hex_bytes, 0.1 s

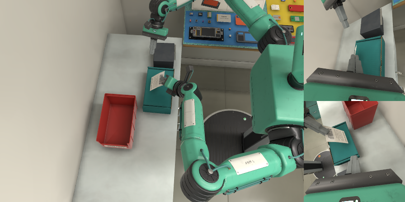R -24 973 685, -17 81 -56, -95 1 32, 0. L 28 983 535, -51 57 64, 70 71 -7, 0. Base. Camera 1151, -2 92 40, 100 3 0

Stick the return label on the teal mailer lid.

800800800800800800FFF7D6835830800800800FFF800800800
